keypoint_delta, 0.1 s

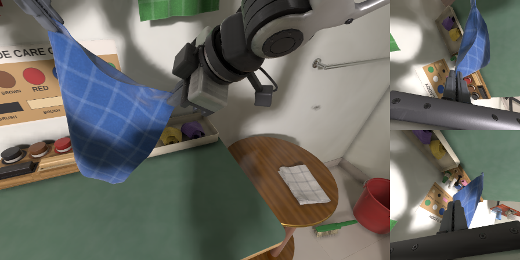R -37 161 313, -56 67 49, -11 52 -85, 2. L -212 36 317, 9 85 53, -38 52 -77, 2. Base. Head -10 37. Camera 1264, 0 60 80, 100 0 0

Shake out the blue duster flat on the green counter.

R505485500511505506513511499 L494502495516502496515496504 B500500500 E500500
